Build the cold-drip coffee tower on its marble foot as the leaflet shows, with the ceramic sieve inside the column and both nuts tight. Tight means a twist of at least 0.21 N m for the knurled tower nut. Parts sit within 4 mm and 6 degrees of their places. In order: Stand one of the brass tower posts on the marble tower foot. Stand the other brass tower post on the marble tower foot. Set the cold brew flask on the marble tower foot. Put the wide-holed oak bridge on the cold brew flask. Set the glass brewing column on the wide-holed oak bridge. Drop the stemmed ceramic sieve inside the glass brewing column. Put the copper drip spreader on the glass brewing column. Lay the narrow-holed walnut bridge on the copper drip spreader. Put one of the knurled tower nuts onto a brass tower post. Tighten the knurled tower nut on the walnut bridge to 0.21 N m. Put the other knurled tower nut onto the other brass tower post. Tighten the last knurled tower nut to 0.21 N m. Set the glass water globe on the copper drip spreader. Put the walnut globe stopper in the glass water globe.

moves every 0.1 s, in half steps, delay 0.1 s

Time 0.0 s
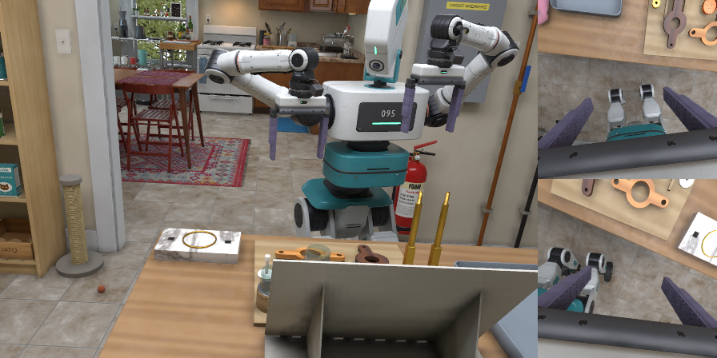C521 R521601546500600500403500474128e463547592 L609577545500600500403500474128e667523591

hold
B499500497
B495500491
B489500482
B484500472
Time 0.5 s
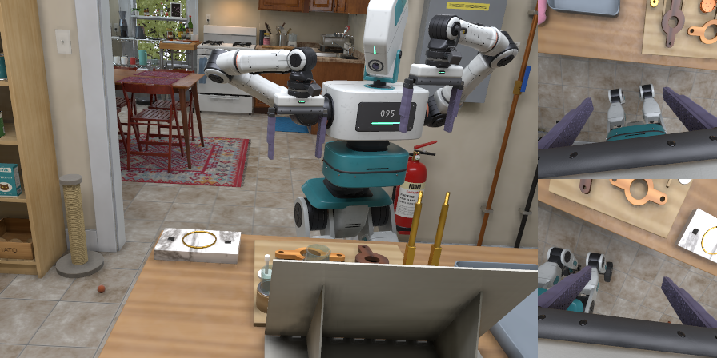C521 R519601549500600500403500476128e462547594 L607577546500600500403500476128e666523591

B479501463
R499500502 L497500501 B475501455
B471501447
B467502441
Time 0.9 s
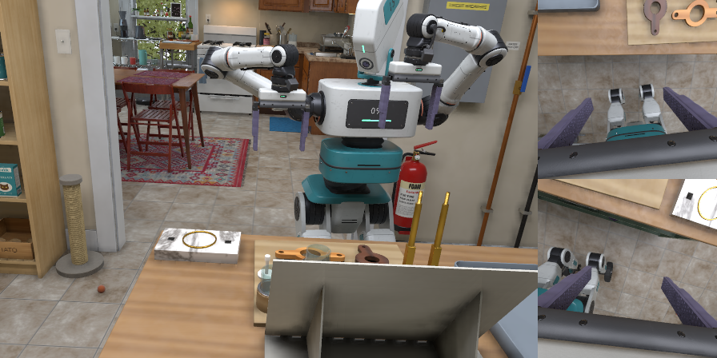C521 R507601567500600500401500488128e456547616 L593577554500600500401500488128e659523591

R497500501 B464503435
B461503430
B459503426
B458503423
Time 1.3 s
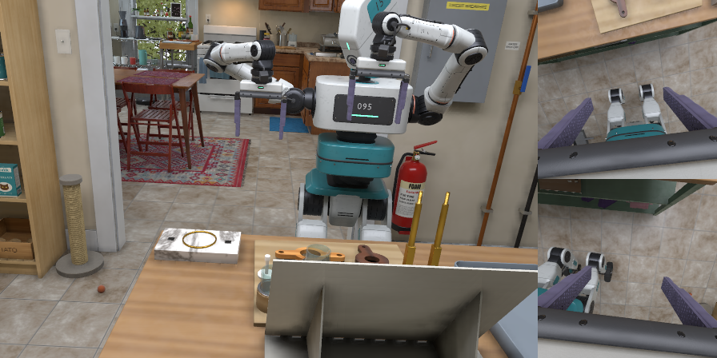C521 R492601601500600500400500509128e453547658 L574577571500600500400500509128e646523593

L500500500 B457503421
B456503421
B456503422
B457503423
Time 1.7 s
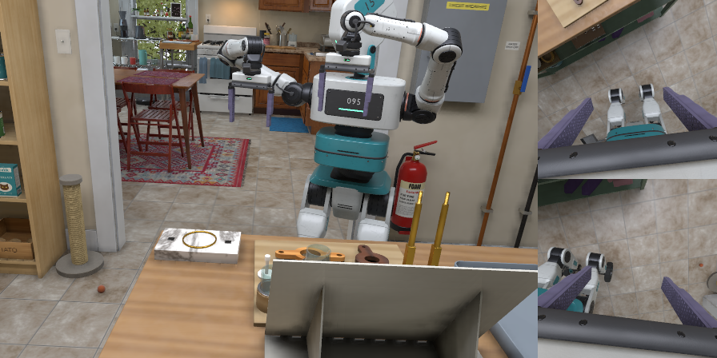C521 R484601645500600500406500533128e459547709 L556577595500600500406500533128e631523599

B459503425
B461503429
B463502434
B466502439
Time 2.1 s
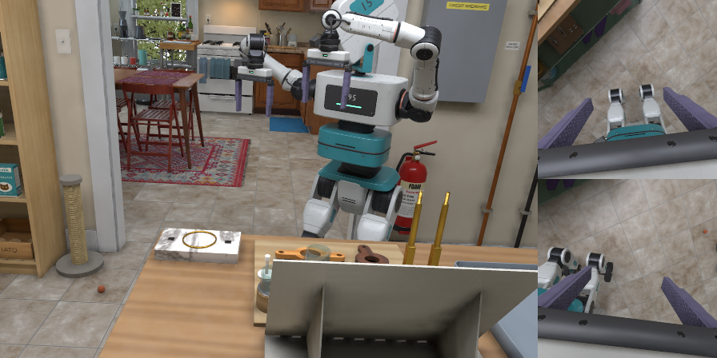C521 R486601685500600500415500553128e477547754 L545577621500600500415500553128e619523608

B470502446
L501500498 B475501453
R501500498 B479500461
B483500470
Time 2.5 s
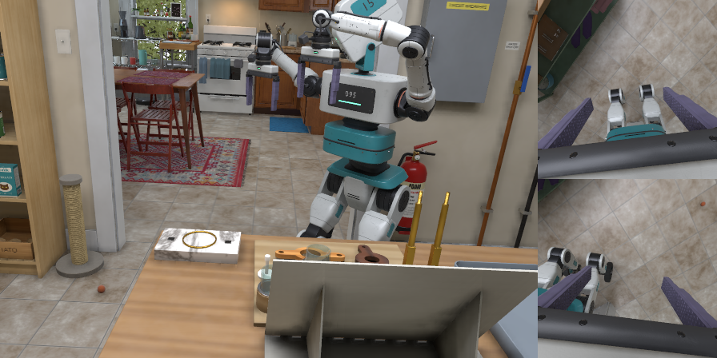C521 R493601713500600500425500566128e496547785 L541577640500600500425500566128e611523616

B488500479
B494500488
R500500496 L500500496 B499500496
B506500497
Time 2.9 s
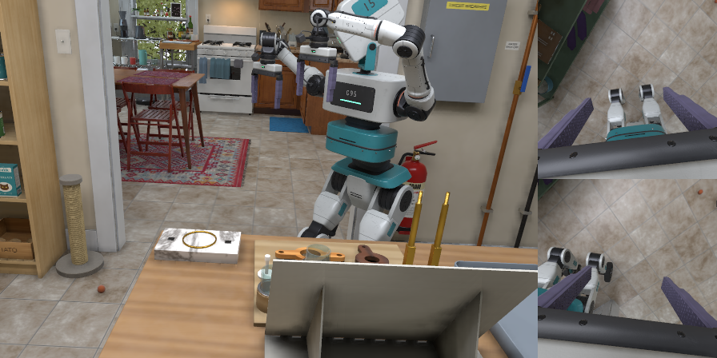C521 R496601723500600500429500570128e506547796 L540577647500600499429500570128e608523620

B514500494
L498502499 B521500490
B529500486
B536499482
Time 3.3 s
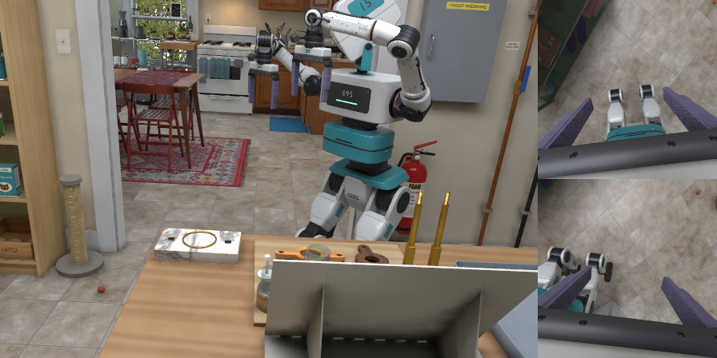C521 R492601720500600500431500572128e504547794 L534577643500600500430500572128e603523615

B542499479
R497502501 B548499476
B554499474
B559499472
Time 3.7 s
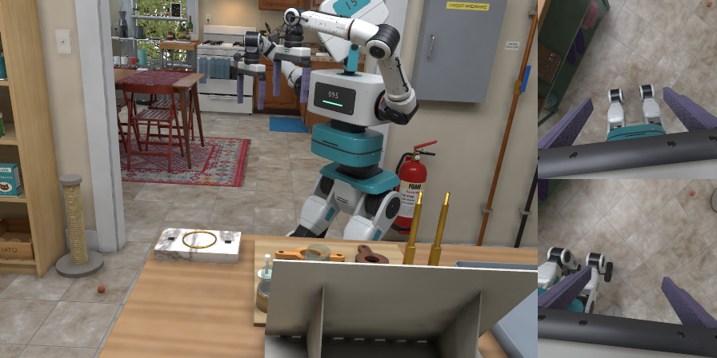C521 R476601713500600500436500577128e493547785 L512576633500600500436500577128e577523599

L497502501 B562498469
B565498468
B567498467
B569498466
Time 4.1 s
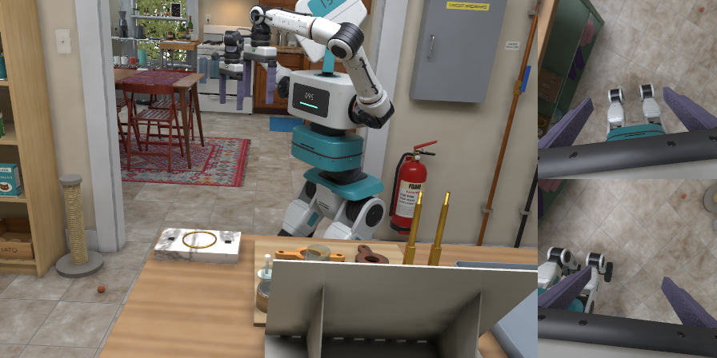C521 R458601707500600500443500582128e483547779 L487577625500600500443500582128e553523587

B570498466
B569498467
B567497467
B565498468
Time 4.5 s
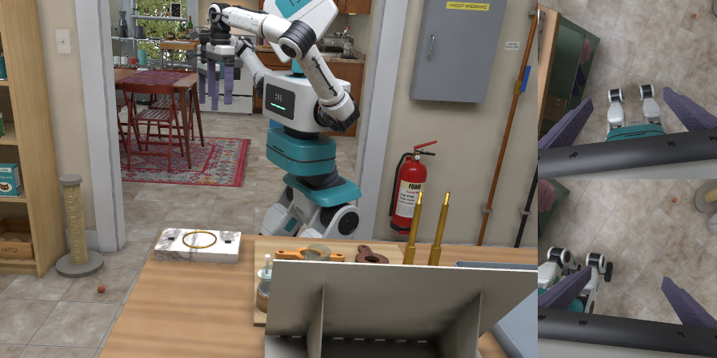C521 R435601702500600500452500588128e468547770 L455577617500600500452500588128e518523572

B562498469
B559498471
B554499474
B548499477
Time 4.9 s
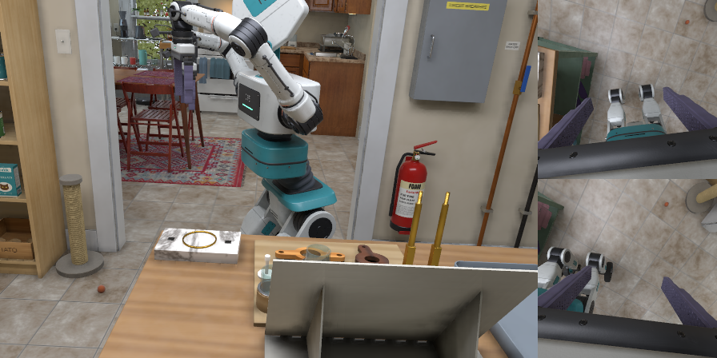C521 R415601700500600500461500592128e453547765 L427577613500600500461500592128e484523563

L503498499 B542499479
B536499482
R500500500 B529500486
B522500490
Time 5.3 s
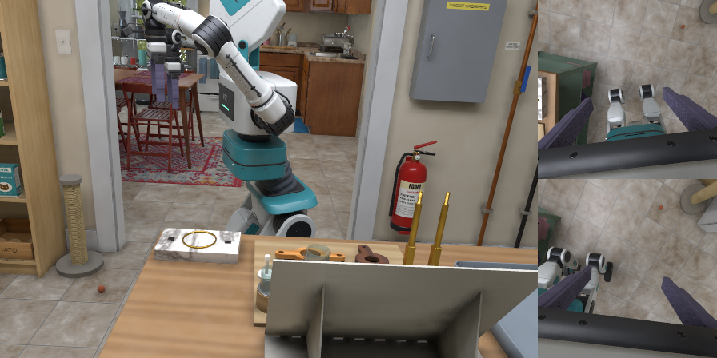C521 R402601699500600500466500594128e443547761 L408577612500600500466500594128e460523558

B514500493
hold
B502500502
B503500510
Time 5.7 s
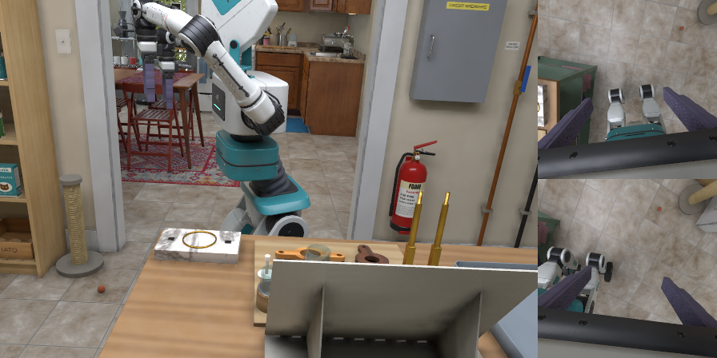C521 R398601699500600500468500595128e439547760 L403577611500600500468500595128e452523556

B505500519
B508500527
L501500498 B510501535
R499500497 B512501542
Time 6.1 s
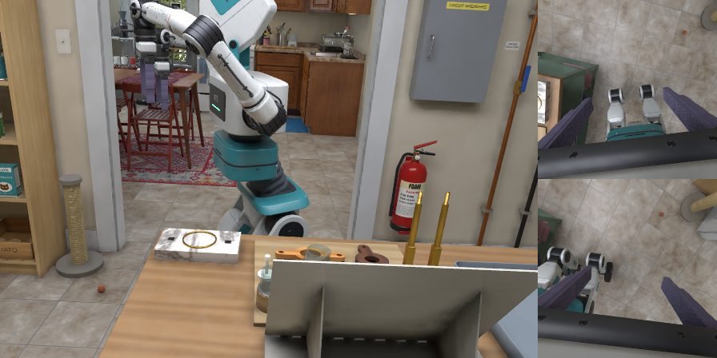C521 R392601692500600500462500592128e431547756 L403577605500600500462500592128e455523554

B514501549
B516500555
B517501561
L501500498 B518501567
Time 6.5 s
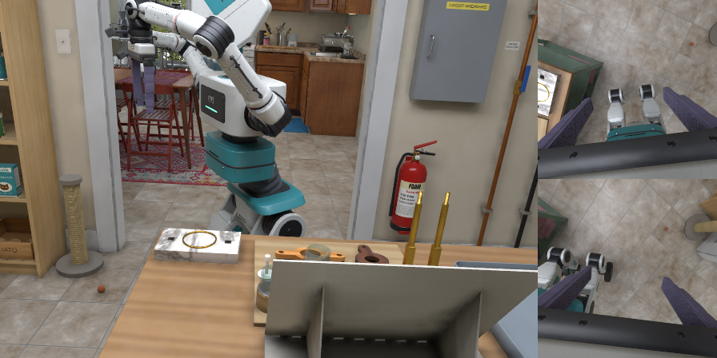C521 R379601672500600500448500585128e409546743 L404577588500600500447500585128e463523547

B520501571
B521501574
R498500499 B521502577
B522502579
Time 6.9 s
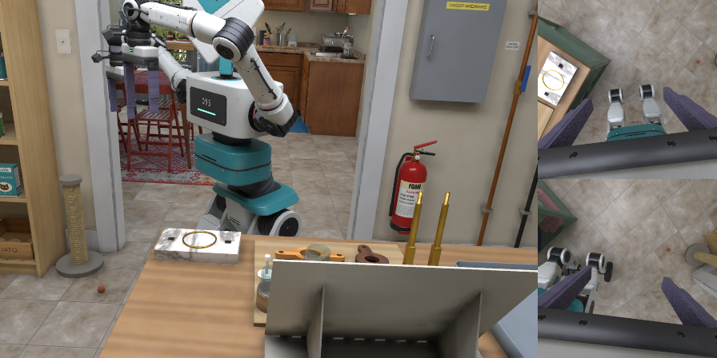C521 R365601638500600500428500569128e374546712 L410577563500600500428500569128e480523537

B522502580
B522502581
B522502580
B522501578
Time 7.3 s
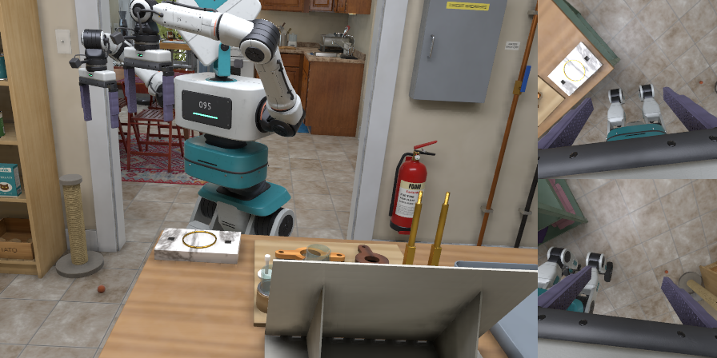C521 R361601607500600500414500552128e356546685 L422577544500600500414500552128e493523534

B521501575
B520501572
B518501568
L500500500 B517501563
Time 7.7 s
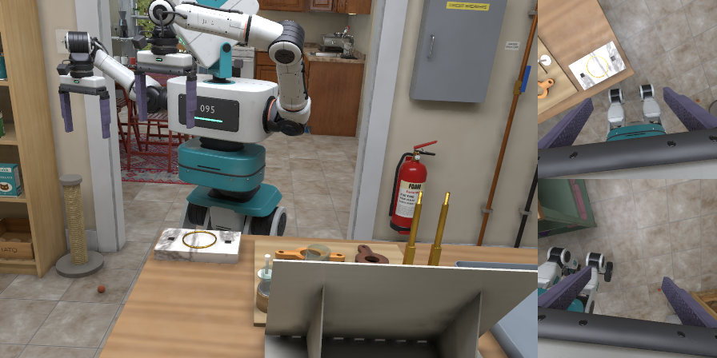C521 R364601574500600500405500531128e340546648 L437577526500600500405500531128e509523533

B516501558
B514501552
B512501544
B511500537
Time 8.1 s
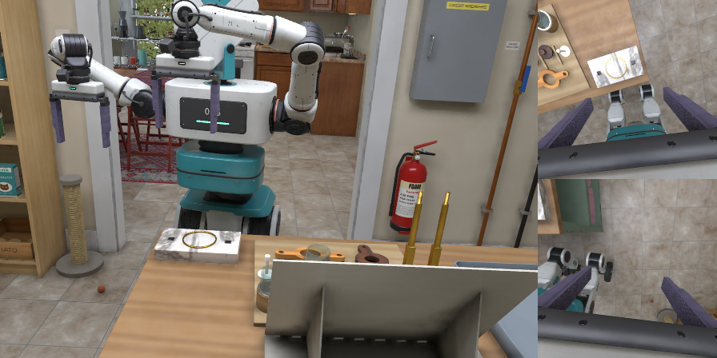C521 R371601550500600500401500514128e335546618 L451577516500600500401500514128e522523535

R499500502 B509500530
B506500522
L499500502 B503500513
R498498504
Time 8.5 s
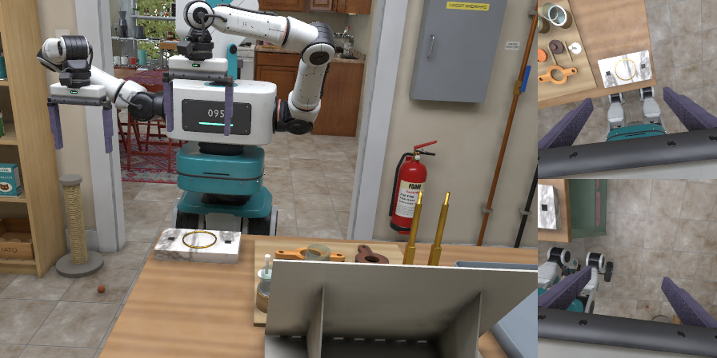C521 R376601539500600500400500505128e334546600 L459577512500600500400500505128e528523537

R499500502 L497500501
hold
hold
hold
L520506492498500499500
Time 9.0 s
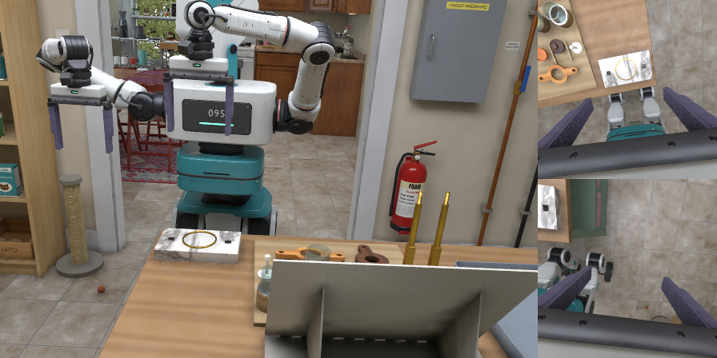C521 R376601539500600500400500505128e334547601 L459577512500600500400500505128e528523537

L543512480496498500500
L566520469493498501500
L581526461491498500500e573512506
L589528458491496500500e577516510
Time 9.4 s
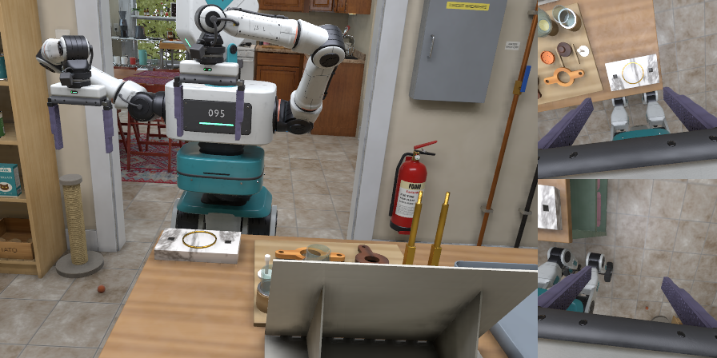C521 R376601539500600500400500505128e334547601 L467579508500600496400500504128e536525537

L589528458489496499500e576520512
L590528456487498498500e575524514
L588528456485498499500e574526517
L588528456485498499500e571528523
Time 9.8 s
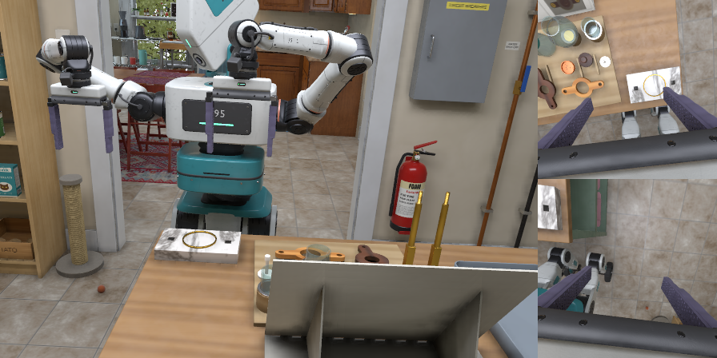C521 R376601539500600500400500505128e334547601 L489586497500599487400500502128e558531540

L589526454483500499460e568530526
L589524452480500499460e568534528
L589522454480500499460e565538531
L590522455482498500500e560540531
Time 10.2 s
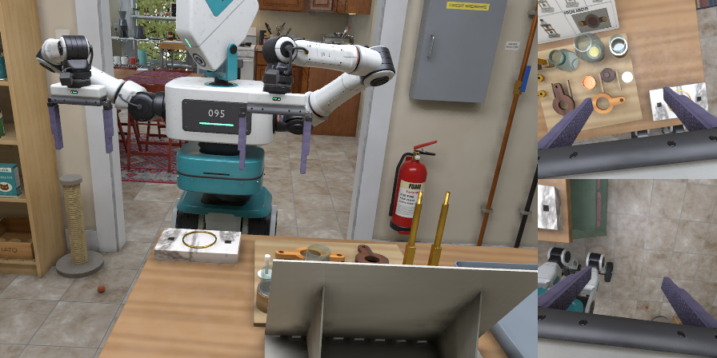C521 R376601539500600500400500505128e334547601 L506592487499597475400500502128e570536545

L591522457483498499460e557542534
L592522460483498499460e554546535
L592522460485498499460e549546537
L593524463485500499460
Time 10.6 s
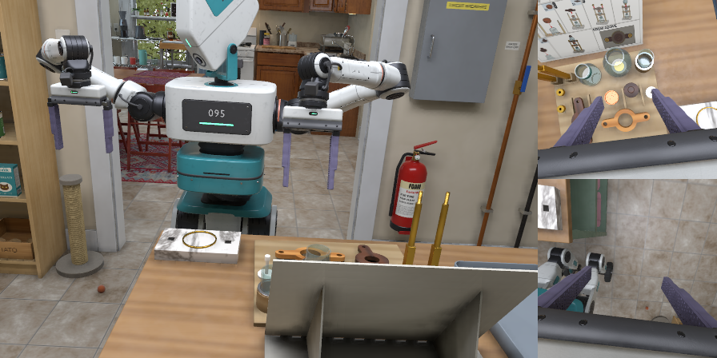C521 R376601539500600500400500505128e334547601 L529597476499592461400499501088e585549554

L592524464486500498460
L592526464486498498500
L592526464487498500500
L594526465487498500500
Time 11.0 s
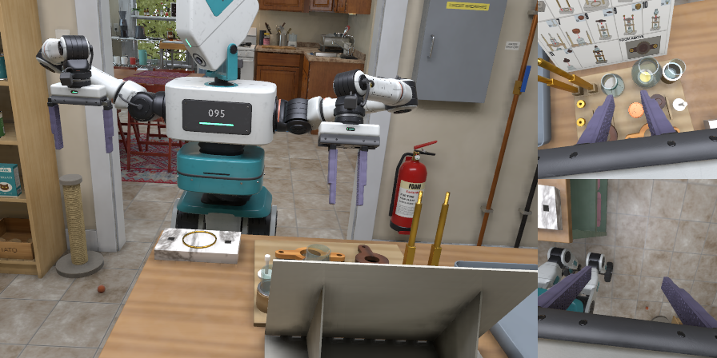C521 R376601539500600500400500505128e334547601 L547602469500588452400500501046e592557560

L594528465486496498500
L590530465486496498500e517532530
L584530467485496499500e512524526
L560528471487496498500e508522515
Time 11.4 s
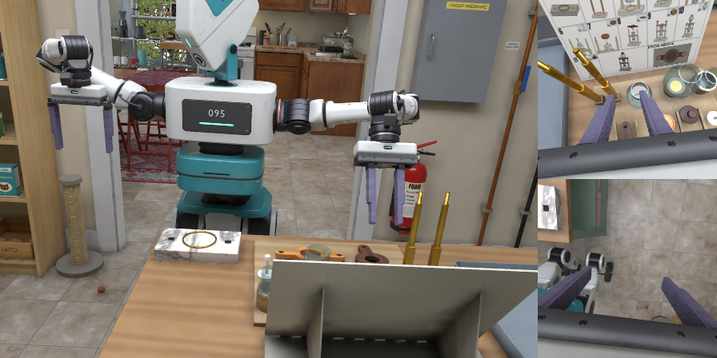C521 R376601539500600500400500505128e334547601 L568609461501583444400500499045e597567567

L535526477492496498500e503512504
L514514485e500502500
L503502495e500502500
hold
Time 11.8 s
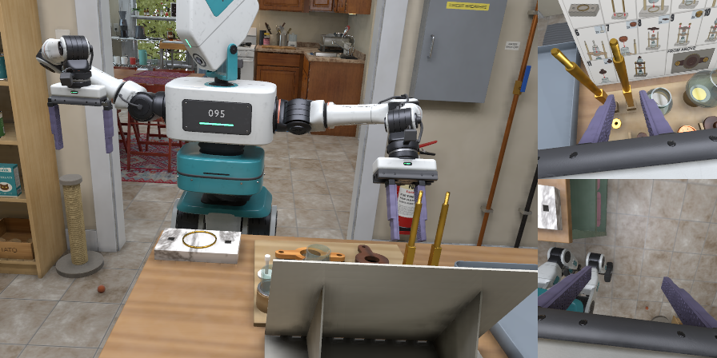C521 R376601539500600500400500505128e334547601 L577614456502579439400500497045e598569568

hold
L499514488
L500528476499502502500
L501536470
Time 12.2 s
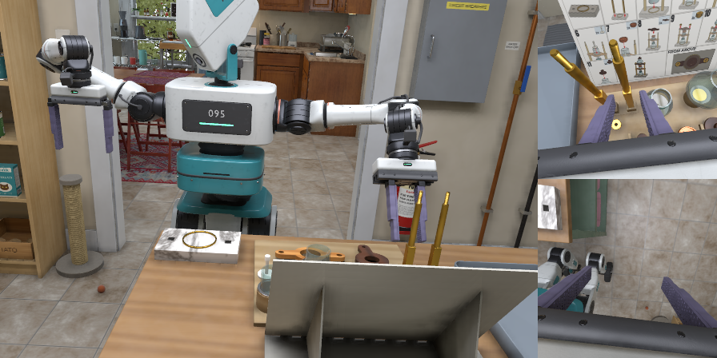C521 R376601539500600500400500505128e334547601 L577615455502579439400500497045e598569567

L501538470
L500536473
L500532478
L500518487
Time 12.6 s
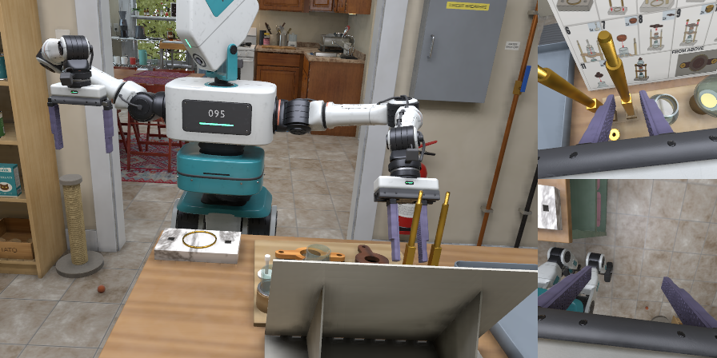C521 R376601539500600500400500505128e334547601 L577624448501579439400499498045e595569561

hold
hold
L500500500500500500463
hold
hold
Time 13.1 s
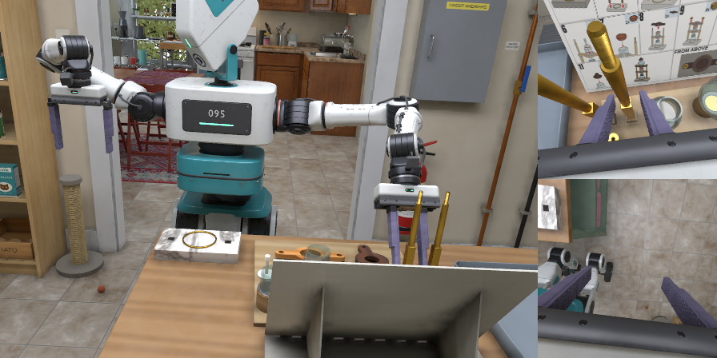C521 R376601539500600500400500505128e334547601 L577625446501579438400499498045e595569561

L501500498
hold
L500500500
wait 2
L500478500
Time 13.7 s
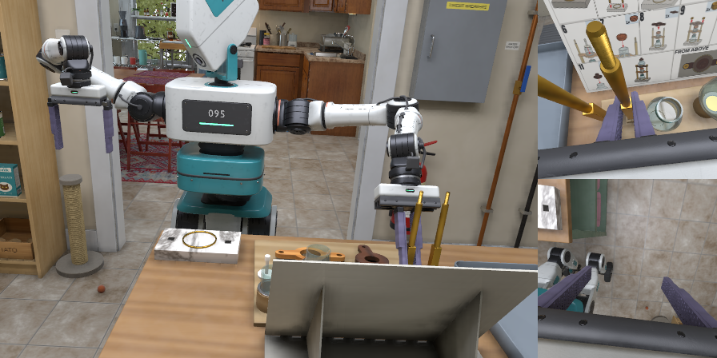C521 R376601539500600500400500505128e334547601 L577625446501579438400500498016e595569561

L500456500
L500440500
L496432505500502500500
L483428523500512500500
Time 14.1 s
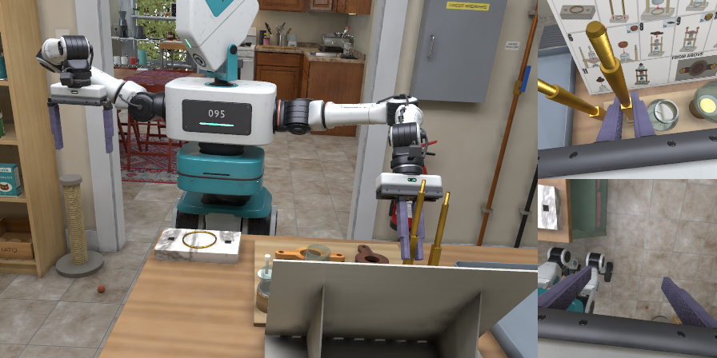C521 R376601539500600500400500505128e334547601 L577617446501579438400499498016e595567561

L464428543498522499500
L443436555500528500500
L427444556500532500500
L411458551500534500500
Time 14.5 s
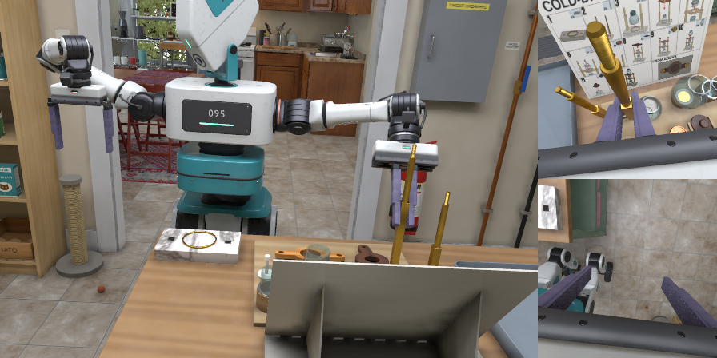C521 R376601539500600500400500505128e334547601 L570602455492579439401500512016e597567566

L402468546502534501500
L396480541502534501500
L392488537500534500500e494482490
L391498534500532500500
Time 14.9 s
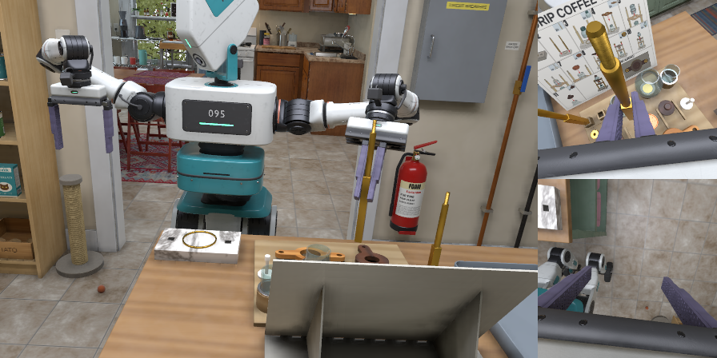C521 R376601539500600500400500505128e334547601 L549595465477579443407500537016e597567567

L390500531499530502500
L390508530502530501500
L391510528502530501500
L391514528499530502500e480476468
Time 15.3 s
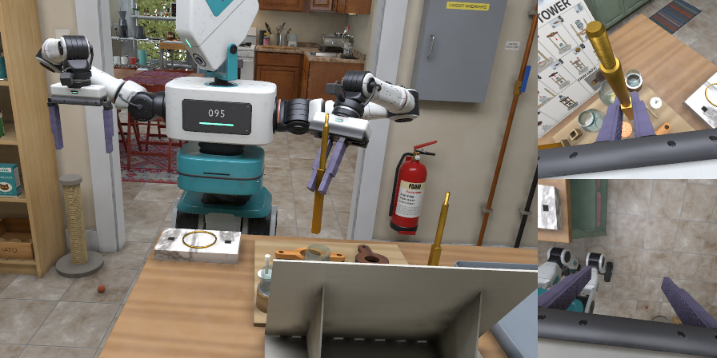C521 R376601539500600500400500505128e334547600 L525595473465579450418500557016e594562562

L392516531499530502500e476474466
L394516531500528500500e472478458
L395518530500528500500e469480454
L394520531499530502500e464480454
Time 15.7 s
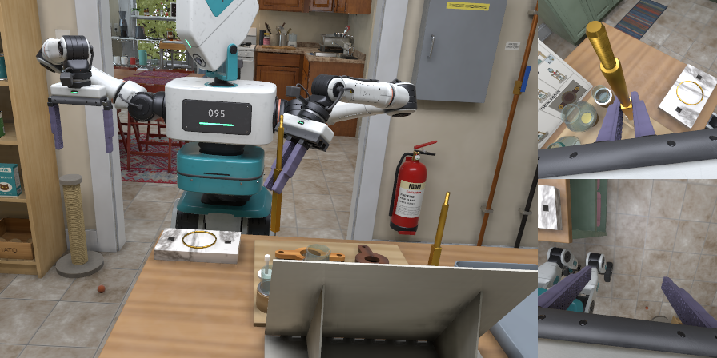C521 R376601539500600500400500505128e334547601 L501599479455579459433500574016e589557554

L397522535501532503500e461484452
L399522536500530500500e456486448
L399522536500530500500e451488445
L400524538499532502500e445490447
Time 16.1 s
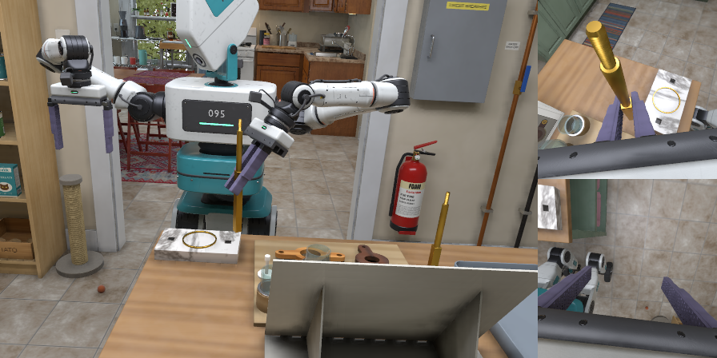C521 R376601539500600500400500505128e334547601 L478604487447579470452500588016e580553543

L401524539499532502500
L402524542499532502500
L402524546502534501500
L406526548500534500500e430508451
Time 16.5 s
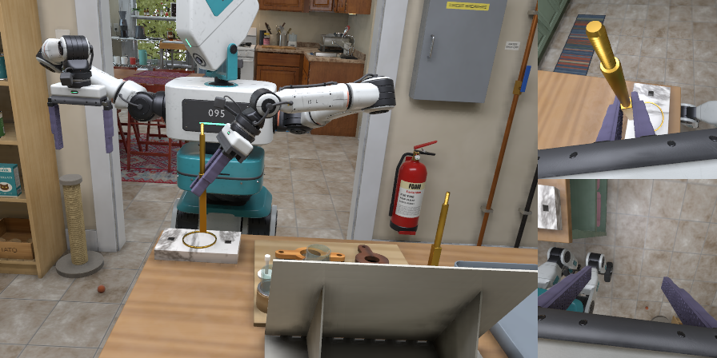C521 R376601539500600500400500505128e334546601 L453610498440579487478500598016e562553528

L413526547499532502500e431510458
L438528537499522502500e449512471
L465528523499514502500e471514482
L486518511
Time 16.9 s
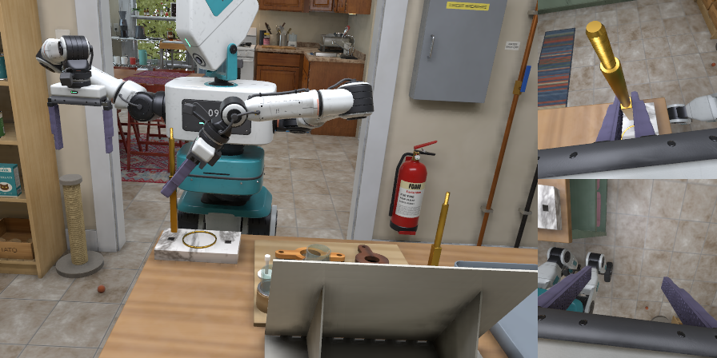C521 R376601539500600500400500505128e334547601 L437616507439579498497500600016e552554522

hold
hold
hold
hold
L501504498
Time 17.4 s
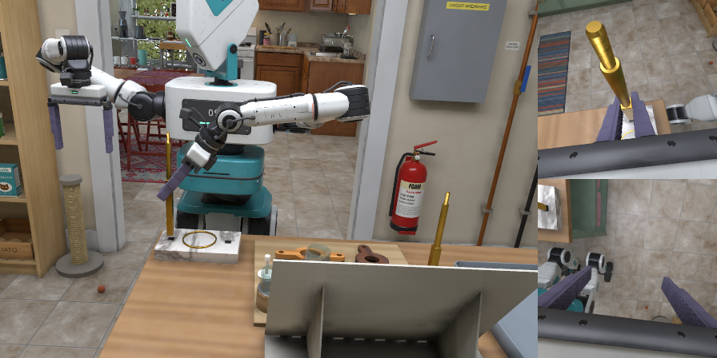C521 R376601539500600500400500505128e334547600 L435618508438579500500500600016e550556521

L501510498501500498500
L503514499
L502516501
L500520500
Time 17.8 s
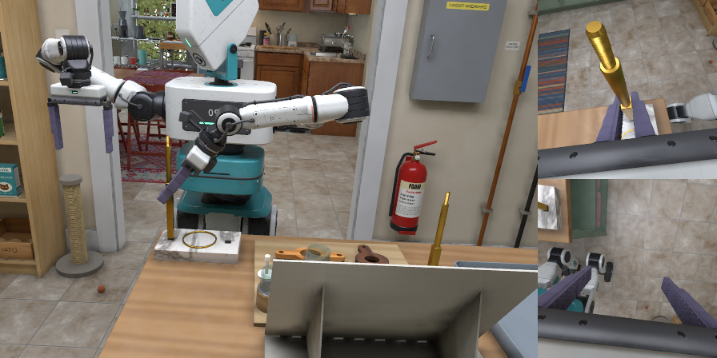C521 R376601539500600500400500505128e334547601 L435621508439579500500500600016e550557520

L500524500500502500500
L500530500
L501528498
L500516500
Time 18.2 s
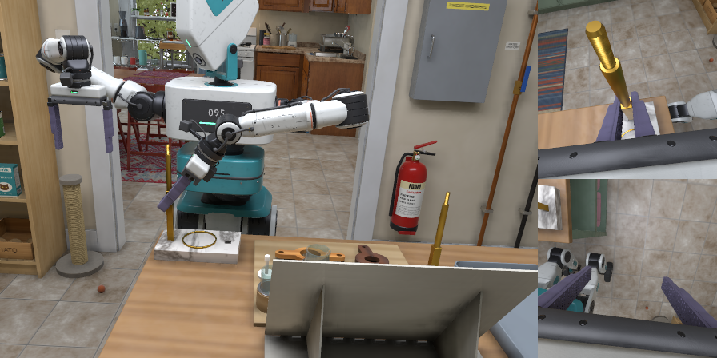C521 R376601539500600500400500505128e334547601 L435627508439579501501500600016e550559519

hold
hold
L501500498500500500524
hold
hold
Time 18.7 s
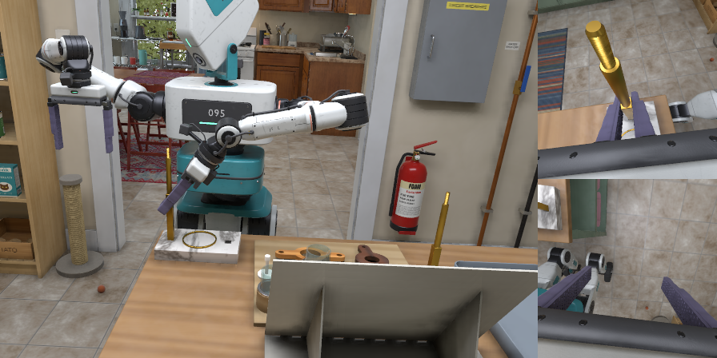C521 R376601539500600500400500505128e334547600 L435628508439579501501500600016e550560519

hold
hold
hold
hold
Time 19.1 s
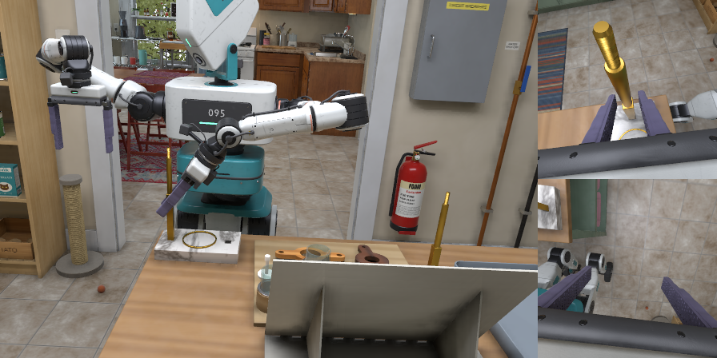C521 R376601539500600500400500505128e334547600 L435628507439579501501500600040e550560519

hold
hold
hold
hold
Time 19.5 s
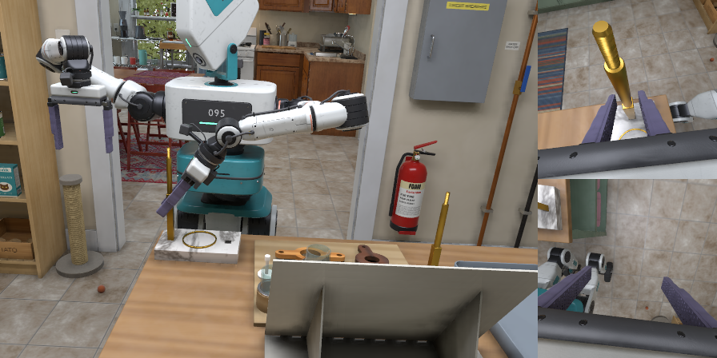C521 R376601539500600500400500505128e334547600 L435628508439579501501500600040e550560519

hold
hold
L513482502
L526466501e527482517
L536456499
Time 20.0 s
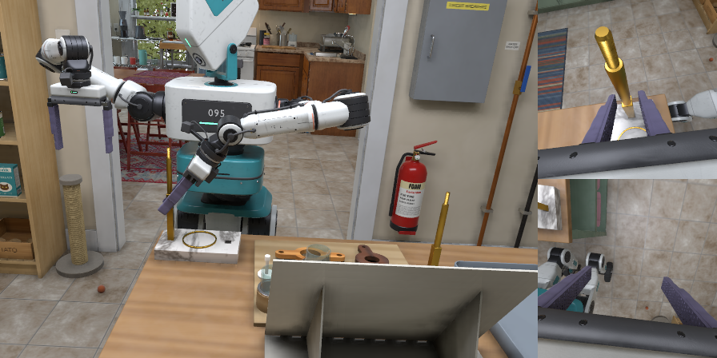C521 R376601539500600500400500505128e334547601 L437625508439579501501500600040e551560519

L540454499500498500500
L549458490500494500500
L562466481501488498500
L578476471501480498500e560492542
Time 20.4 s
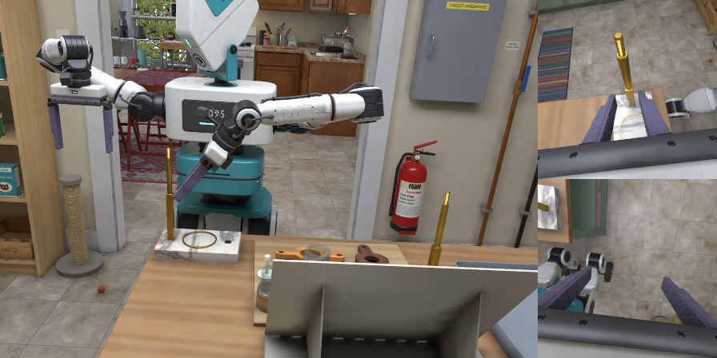C521 R376601539500600500400500505128e334547601 L448616506439579498497500600040e560557525

L593484463499474497500e566494552
L599488461500470496500e564500555
L600490462502468496500e559506557
L600490463501468498500e556510558
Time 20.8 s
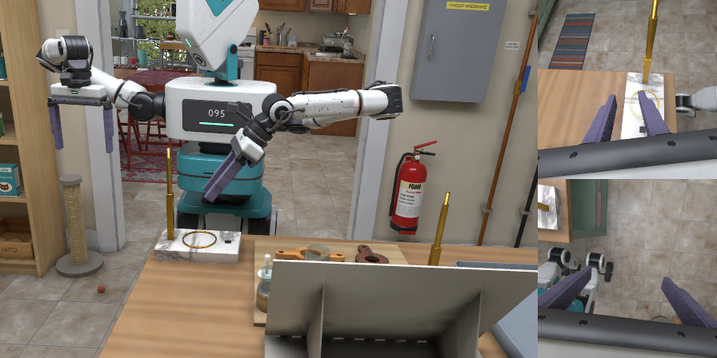C521 R376601539500600500400500505128e334547601 L471612497442580484474500596040e578557539

L600492466502466496500e552512558
L602492467502466496500e546516557
L602492467502466496500e542520556
L603492470501466498500e536520555
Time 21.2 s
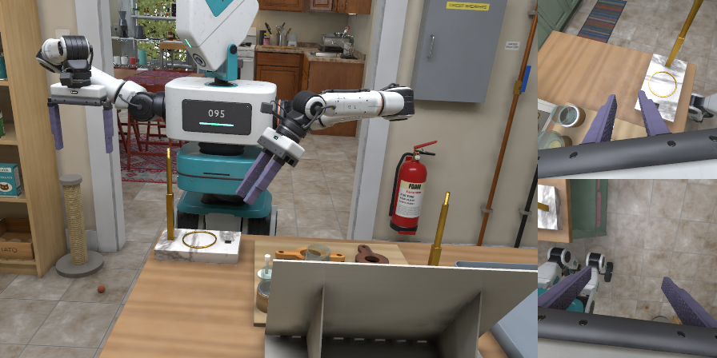C521 R376601539500600500400500505128e334547601 L491610490448581472452500588040e587560549

L604494472501466498505
L604496472502466496500
L605496470502464496500
L606496473501464498500
